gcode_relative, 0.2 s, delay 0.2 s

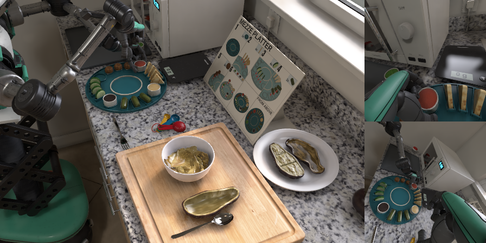R 472 -330 290, 0 0 -100, 50 87 0, 29, tips 16 16 107, 16 78 108, 6 43 75, -10 41 66, -21 39 59. L 587 -45 31, 30 -33 -90, -78 -63 -3, 42, tips 15 -7 125, 15 -85 126, 7 -43 73, -10 -41 63, -22 -40 57. Base. Camera 211 -1401 973, 29 68 -67, 92 -39 0

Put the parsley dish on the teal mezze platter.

T1 G91 G1 X0.0 Y0.0 Z0.0 A0.0 B0.0 C0.0 S29.0
T2 G91 G1 X-0.3 Y1.1 Z23.6 A0.0 B0.0 C0.0 S42.2
T2 M100 (middle) 0.0 -0.2 1.2
T2 M100 (little) 0.9 0.3 1.1
